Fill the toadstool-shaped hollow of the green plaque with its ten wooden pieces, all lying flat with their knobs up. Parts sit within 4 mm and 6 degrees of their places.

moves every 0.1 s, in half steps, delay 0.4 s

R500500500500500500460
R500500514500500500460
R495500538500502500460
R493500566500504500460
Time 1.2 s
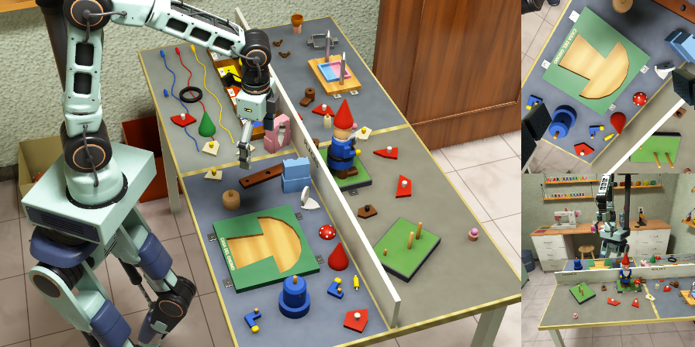C543 R496782573500600500536499593138e415678566

R491500586500506500460
R491500598500508500460
R490500602500510500460
R490500602500510500460
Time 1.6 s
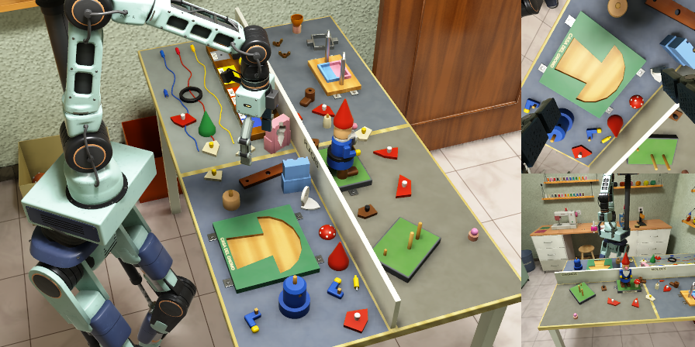C543 R496782581500600501538499593106e415678567

R490500604500508500465
R490504602502508500500
R488508602502508500500
R488518602502508500500
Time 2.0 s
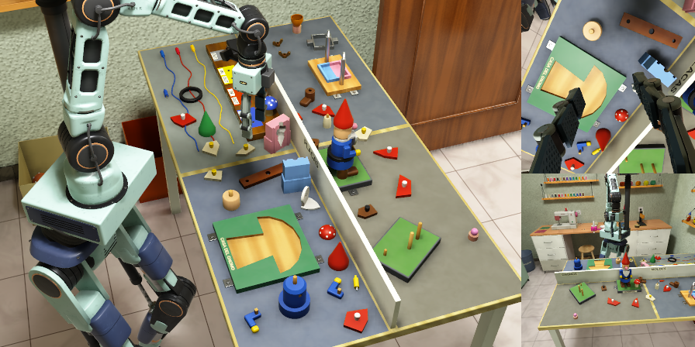C543 R494782601500600500544500590055e417678570

R491530600502510498500
R493546590502510498500
R492558580500508500500
R494572570500508500500
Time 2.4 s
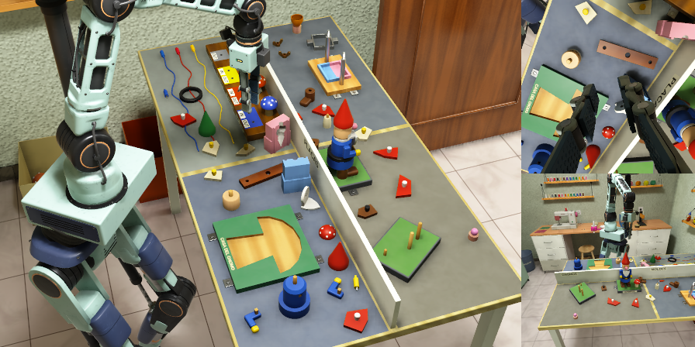C543 R491784626500600500550500587028e424682580

R494586560502508500500
R496590544502508498500
R497594532502508498500
R498598524502508498500
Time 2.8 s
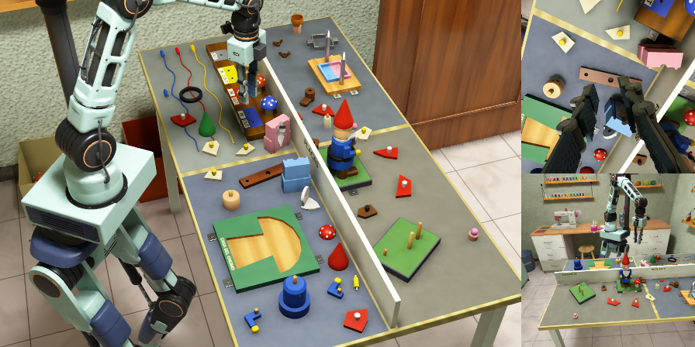C543 R489796645500600499556501583028e431688592

R499596516500510500500
R498588510500508500500
R499574506502506498500
R500556502502504498500
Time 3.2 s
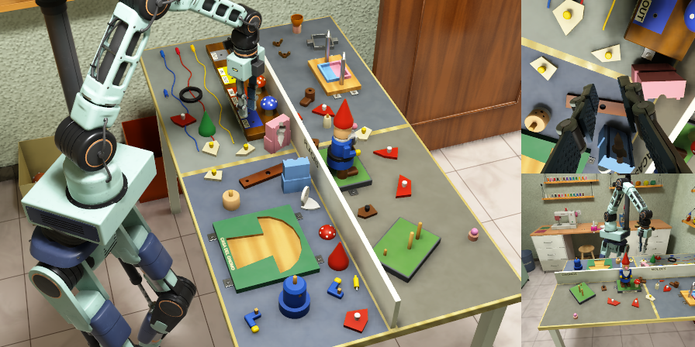C543 R488817653500600500561500579028e439696602

R500540500
R500524500500502500500
R500508500
hold
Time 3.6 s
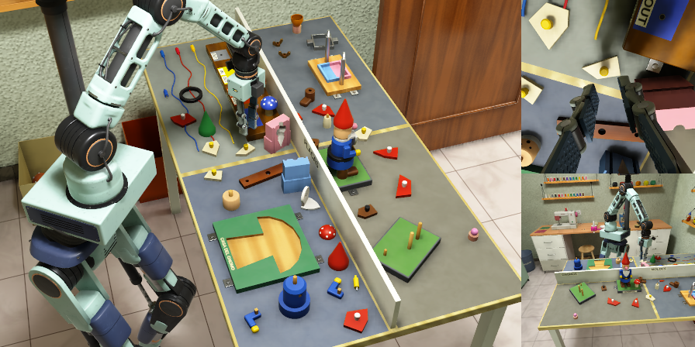C543 R488834655500600500565500576028e444704609

hold
R496510499500506500500
R494520499500512500500
R494528499500518500500
R494530499500520498500
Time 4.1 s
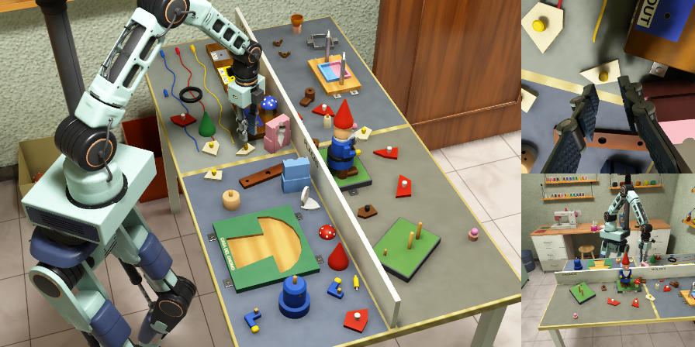C543 R488837655500600500566500575028e445705610

R496530499500516498500
R498528500500512500500
R500524500
R500520500
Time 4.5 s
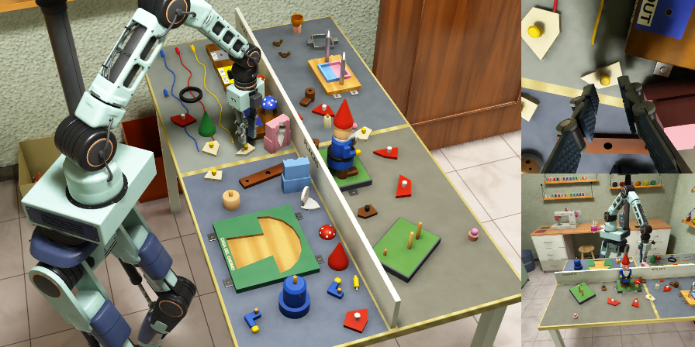C543 R487842655500600500573500568028e445708613

hold
R500502500
hold
hold
